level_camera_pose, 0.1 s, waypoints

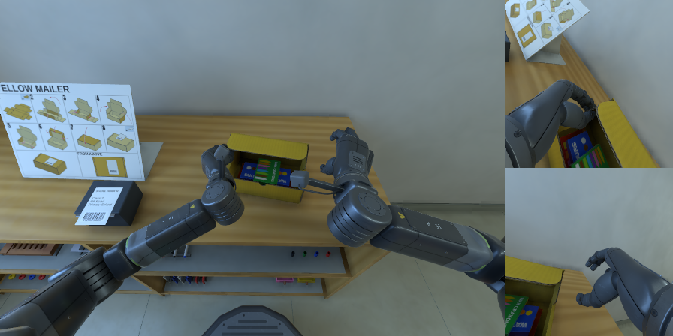R 190 370 370, 0 71 70, 40 -64 66, 60, tips 15 9 125, 23 84 126, 7 84 126, -10 40 66, -22 39 59. L -67 439 452, 44 31 84, 90 -10 -43, 0, tips 15 -41 124, 23 -52 124, 7 -53 125, -10 -43 56, -22 -42 51. Base. Head 0 47. Camera 572, 0 75 66, 100 0 0
R547592343500571570540436566060t500500500i500500500m500500500r500500500l500500500 L483610363544531584590490457000t500500500i500500500m500500500r500500500l500500500 B500500500 E500500

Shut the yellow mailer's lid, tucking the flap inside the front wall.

R545590343509575565521434572060i500501499m499500500l500500499 L483610363544531584590489457000t505461476i496517491m498521487l501501501 B499500500 E501498
